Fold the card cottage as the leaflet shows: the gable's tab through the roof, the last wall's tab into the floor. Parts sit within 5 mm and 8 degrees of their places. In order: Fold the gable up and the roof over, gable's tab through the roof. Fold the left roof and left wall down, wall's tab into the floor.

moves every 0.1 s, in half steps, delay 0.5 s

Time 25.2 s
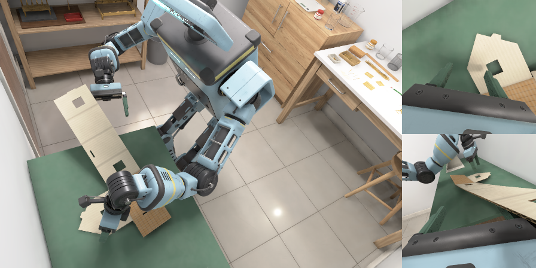C551 R457715422532530410406500467110e439723543 L474727324481597483505518598074e545710366

R477520510 L491506515
hold
hold
hold
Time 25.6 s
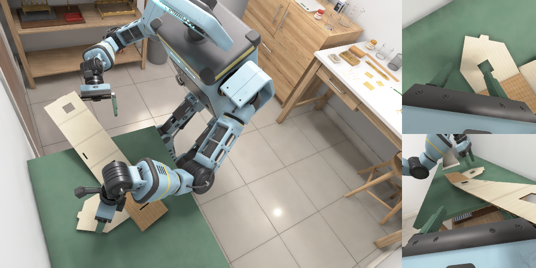C551 R446723427532529410406500466110e440721552 L470727331483597484505517598074e541710368

L506512488504488499500
L509524475506478498500
L504532479504484499500
L497532490
L498522497
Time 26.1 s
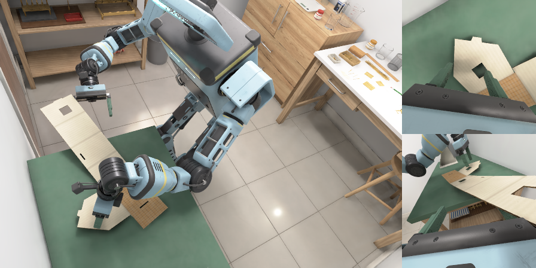C551 R443725429532529410406500466110e441721553 L469728333483597484505517599074e540711369

hold
hold
L500500500500500500469
hold
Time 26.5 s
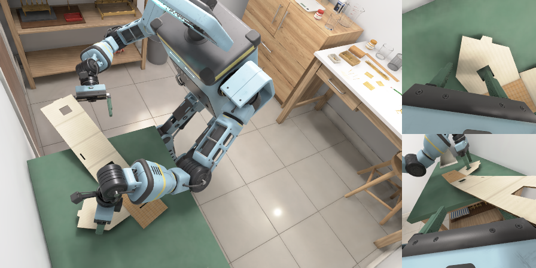C551 R443725429532529410406500466110e441721553 L470733329486598486495513599074e540711370

hold
hold
hold
hold
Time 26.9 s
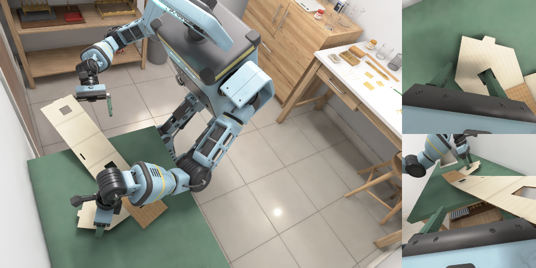C551 R443725429532529410406500466110e440721553 L469735329485598486495513599068e540712370

R514488492500498500500 L501494502494502505500
R531474484 L501486502487504510500
R550460479 L502480503481506517500e537524499
R562450475503500500500 L502476506477508523500
R568448470 L504474512474508525500
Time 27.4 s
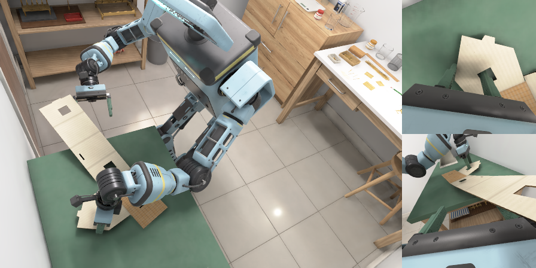C551 R443725429532529410406500466110e440721553 L469735329485598486495513599054e540712370

R570450469501500502500 L504472512474510525500
R571450471503498500500 L507474512475510527500
R568446470504498502500 L507476512475512527500e550540522
R565442473504496502500 L510478513475510527500e546544533
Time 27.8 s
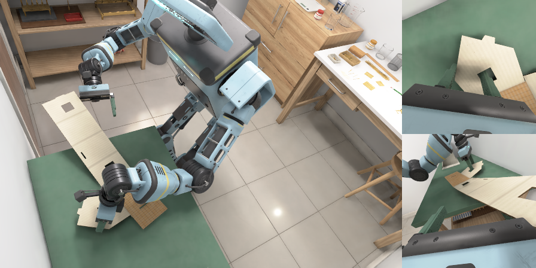C551 R452718424533530410406500466110e439721548 L470731330473593474496526597054e547717370

R563440474507496502500 L511478511476510528500e548544536
R563442474507494502500 L513478513475510530500e545546546
R564444471507494502500 L515482513476510531500e549546551
R561448468507492502500 L517484512478510530500e557538547
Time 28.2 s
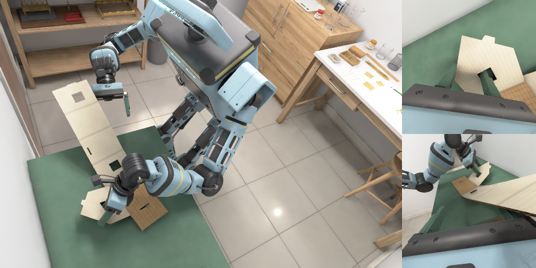C551 R465708419533532411406500466110e438724534 L471726332457582462496540591054e558724373

R560452464508490504500 L518484514478510530500e565530541
R558456460508488504500 L518486514479510531500
R555460457508486504500 L521488514479510531500
R556466454506486505500 L521488514479510531500
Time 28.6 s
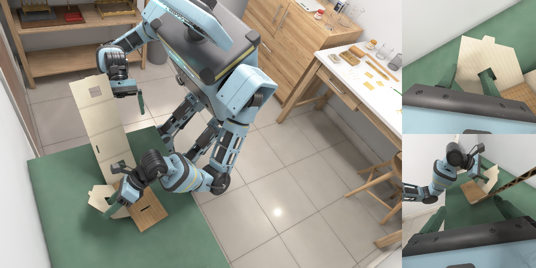C551 R478696413535536413407500463110e436722514 L473721335438564453493555583054e567734382

R553472451506486505500 L521492514482508532500
R547478453507486502500 L523494513483506531500
R540484457507486502500 L521496511485506527500
R532490463505488504500 L516498508487504523500
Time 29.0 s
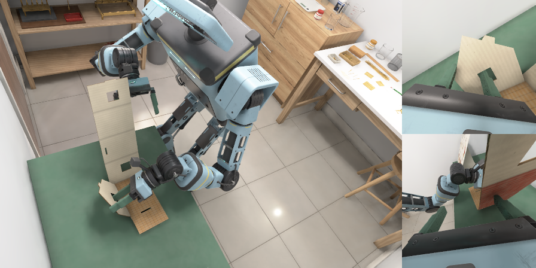C551 R491686405540542418410500456110e437713494 L477718338423541450486565575054e581739390

R522494470502490503500 L512500506491504517500
R512498483501494502500 L508502504496502511500
R504500495 L503502500
hold
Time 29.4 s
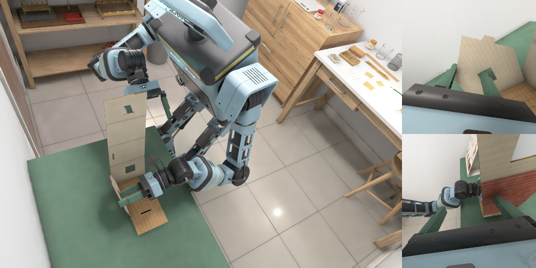C551 R501680394547547425415500447110e441705479 L482716341414516451475570567054e593741399

hold
R503498480503492500500 L500500500500500503500
R507500460505484504500 L501500502498500504500
R517504444506482505500 L508500504496500511500
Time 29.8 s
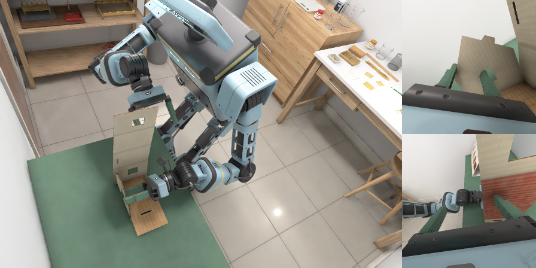C551 R506679389550550430419500442110e443702474 L485715342412504452469571563054e597741401

R527512436505482506500 L512500506492500516500
R534522433 L512500506492500516500
R534528436 L508500504495500509500
R530532447500500500500 L502502503498500504500
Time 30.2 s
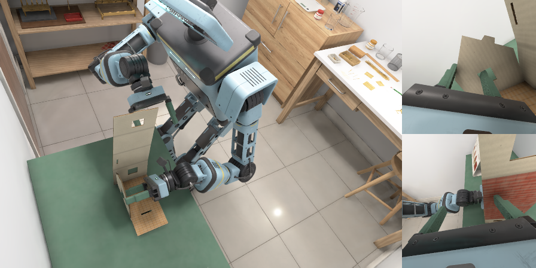C551 R506679387553551432421500439110e444699471 L485715342412504452469571563054e597742402

R524530459 L500500500
R516524472 L496500498503500498500
R509518483 L493502498502498493500
R505512491 L490502497504498489500
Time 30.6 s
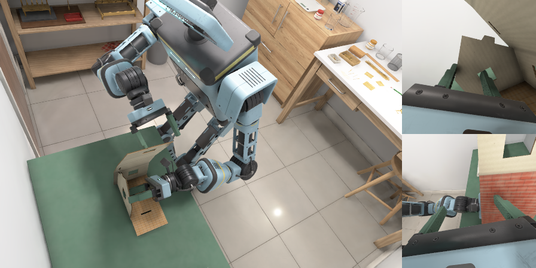C551 R512682373558555439428500431110e452694462 L487715343412493453462571559054e600742405

L489500496506500488500e488498481
L489498496506500488500e490494477
R498502504 L492500496505500491500
R491516517 L499500498502500496500
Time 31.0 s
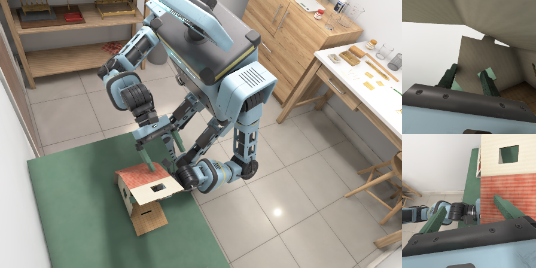C551 R516688365557555439427500431110e456694459 L487715343412494453463570560054e599742405

R482534532 L504500502497500502500
R473546541 L504498502496500505500
R473548541 L501498502498500504500
R484532525
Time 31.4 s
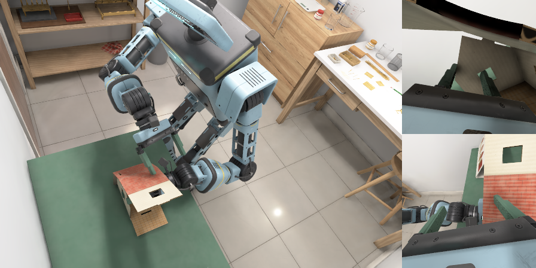C551 R516689364557555439428499431110e456695460 L485715342412503452468571563054e597741402

R493512508
R500502500
hold
R500502500
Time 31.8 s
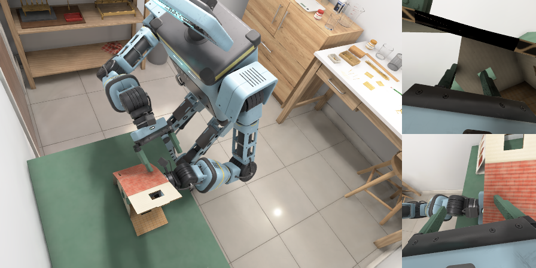C551 R512696371558554439428499431110e451703467 L485716342412501452467571562054e598741403

R500510500
R500516500
hold
R500506500
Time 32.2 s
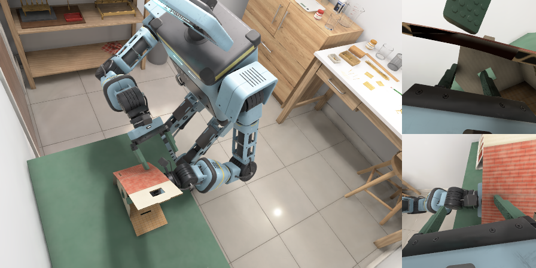C551 R511698373558555439428500431110e451704468 L485715342412500452467571562054e598741403

R500506500
hold
R500508500
hold
hold
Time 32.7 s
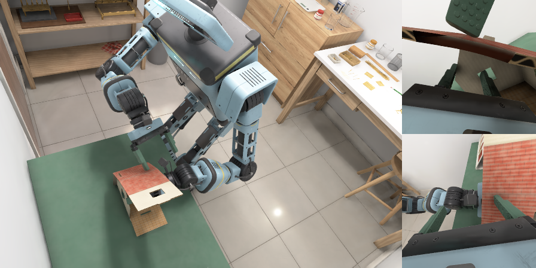C551 R511699373558554439428499431110e451704469 L485716342412500452467571561054e598741403

L501498502503500500514
hold
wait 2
L510504500503500498500
L526502505509502495500
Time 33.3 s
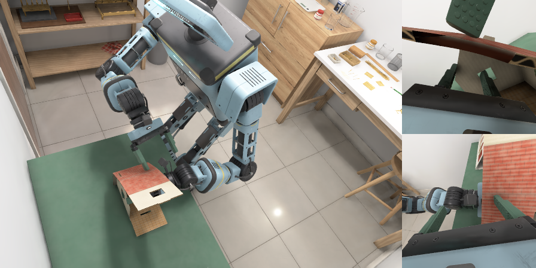C551 R511699373558554439428498431110e451705469 L485716342412500452466571562055e598741403

R500508500 L542500508515504493500
L549498508520506490500
L552498505522506486460
L555496506522506486460
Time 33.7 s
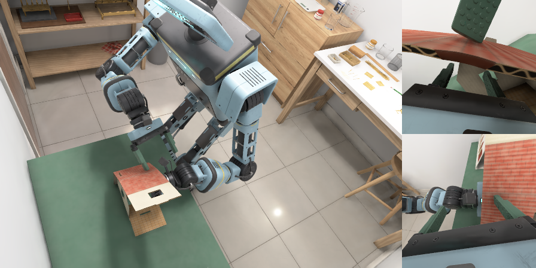C551 R511700373558554439428499431110e451705469 L487715343412501452467570563068e598741403

L559494508522508486460e560458479
R500508500 L560490509522508486460e561456484
L563488510522508486468
L565486508521508484500
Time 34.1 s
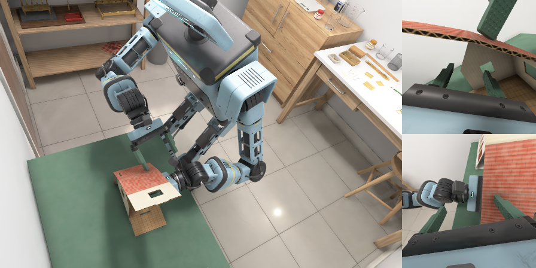C551 R511700373558554439428498431110e451705469 L496715344411513456474564572061e610736399

L563480510521508484500
L559472510521508484500
L551460511519510483500
L542448508518510481500
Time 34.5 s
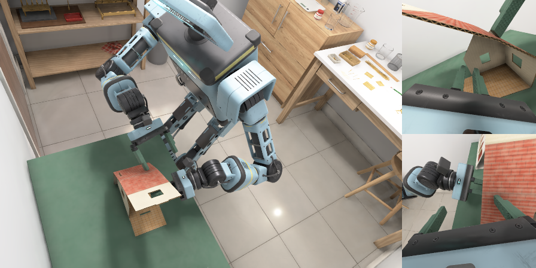C551 R511700373558554439428498431110e451705469 L509712346411529465484553583004e623725395

L529432508517510479500
R500510500 L518418507516510478500
L504408502513510480500
R500508500 L492408496512510483500
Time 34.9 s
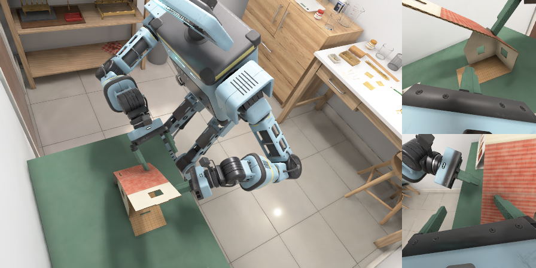C551 R511700373557554439428498431110e451705469 L522706348413544476496542591000e635711391

L475414484510508487500
L456426469504508492500
L447458458502506496500
L448504449502506499500
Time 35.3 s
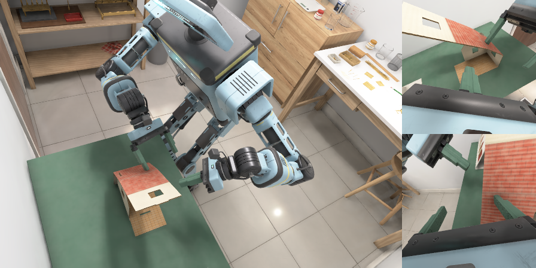C551 R511700373557554438428498431110e451705469 L526688350420558488508531595000e634696376

L459546451
L476576463
R502508499 L490594475
L498600484
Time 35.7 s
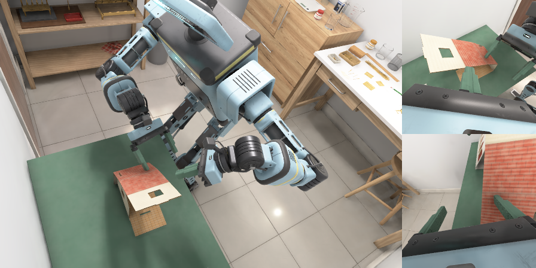C551 R511700373557554438428498431110e451705469 L518673345424564496516526595000e628672363

L503600488
L506598488
L511598484
R502502499 L513596480e504500502
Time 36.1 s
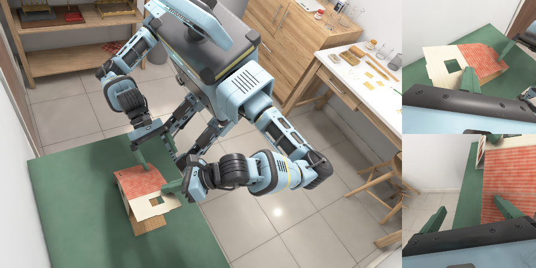C551 R511700373557554438428498431110e451705469 L512687337424564497518525595000e626668361

R500502500 L514594479
R500504500 L513596480500502500500
R500504500 L509588485
R500504500 L505574494
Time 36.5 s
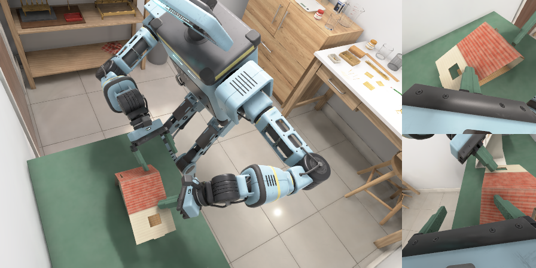C551 R511701373558555439428500431110e451705469 L513710333423564497517526595000e627673363

R498504501 L497550510500498500500
R498504501 L488522524
R500504500 L487502525
R503506500 L491498515e496496498
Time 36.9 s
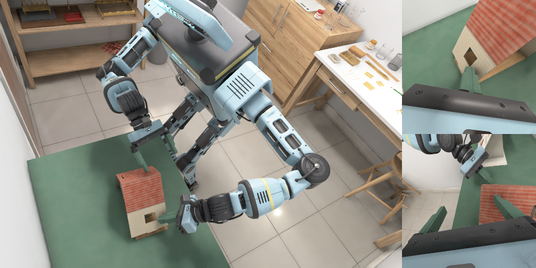C551 R511702373558555439428500431110e451705469 L515727330423564497518526595000e625668360

Le500502500
R503506498
hold
L495496504
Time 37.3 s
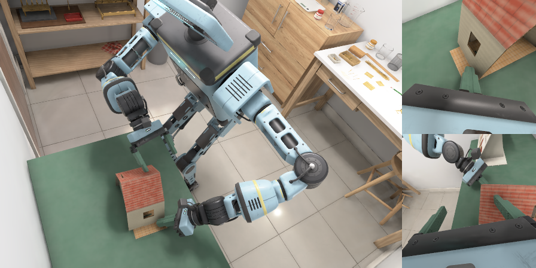C551 R511702373557555439427500431110e451706470 L514734333423564496517526595000e621663358

R503508498 L493496508
L491494512
L493494513
L493494513
L491494512
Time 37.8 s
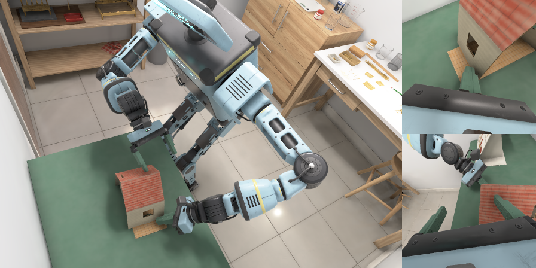C551 R511703373557555439427499432110e451706470 L513734333423564496517526595000e620664358

L491498512
L491498512e496496495
L493498513e497498500
L493498513
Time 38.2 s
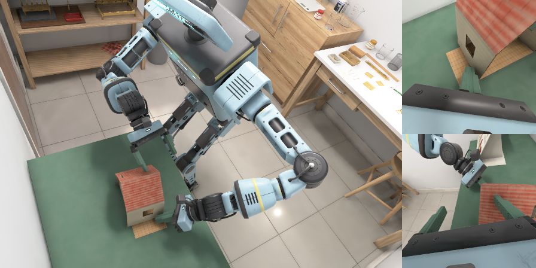C551 R510703373557554438427498432110e451706470 L512733335423564496517526595000e620662357

L494502512
L495504506
L496504505
hold
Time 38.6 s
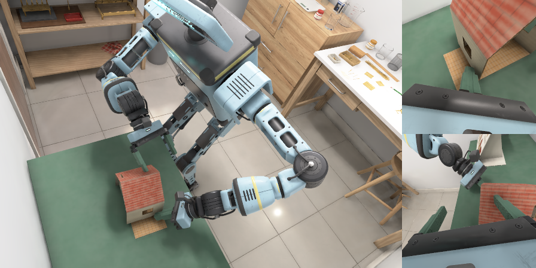C551 R511703373557554438427498432110e451706470 L511733337423564496517526595000e619661357

R503508498
L498504504502502499500
hold
hold
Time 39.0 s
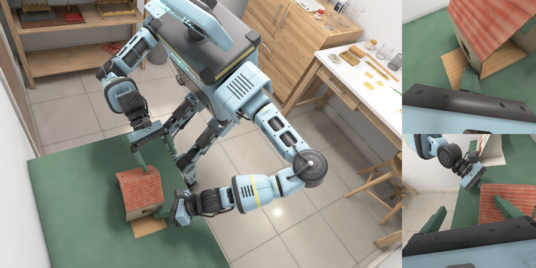C551 R511703373557554438427498432110e451706470 L511733338423564496517527595000e618660356

R503510498 L498500497
R503512498 L500494490500504500500
L509480485
R503508500 L519464485500500500540
